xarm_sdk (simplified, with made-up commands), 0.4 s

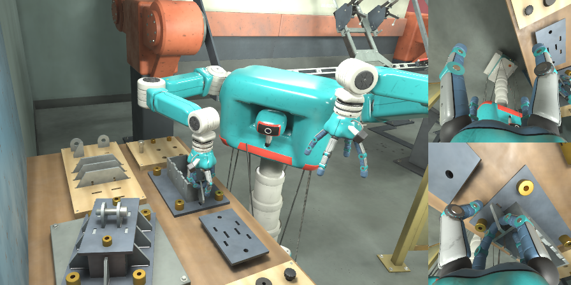R 457 -69 55, 0 1 -100, -54 -84 -1, 76, tips 0 -45 123, 7 0 120, 0 45 123, -8 0 121. L 420 287 242, 0 0 -100, 98 -22 0, 126, tips 0 73 123, 73 0 123, 0 -73 123, -73 0 123. Base. Camera 1209 378 616, -79 -43 -43, -51 86 7
right.set_servo_cartesian([456.5, -69.0, 55.0, -179.2, 0.3, -32.4])
right.set_gripper_position(512)
right.move_thumb(0.0, -44.6, 122.8)
right.move_index(6.7, 0.0, 120.3)
right.move_middle(0.0, 44.7, 123.2)
right.move_ring(-8.0, 0.0, 120.9)
left.set_servo_cartesian([419.6, 287.3, 242.0, 179.8, -0.2, 77.5])
left.set_gripper_position(850)
left.move_thumb(0.0, 72.7, 123.1)
left.move_index(72.8, 0.0, 123.1)
left.move_middle(0.0, -72.8, 123.1)
left.move_ring(-72.8, 0.0, 123.1)
base.move(0.0, 0.0, 0.0)

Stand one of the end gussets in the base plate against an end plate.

right.set_servo_cartesian([456.2, -71.5, 45.4, -178.6, 0.7, -32.4])
right.set_gripper_position(513)
right.move_thumb(0.0, -44.8, 122.8)
right.move_index(-3.8, 0.0, 114.2)
right.move_middle(0.0, 44.8, 122.8)
right.move_ring(2.6, 0.0, 114.8)
left.set_servo_cartesian([419.4, 287.4, 242.0, 179.7, -0.2, 77.5])
base.move(0.3, 0.0, 0.0)
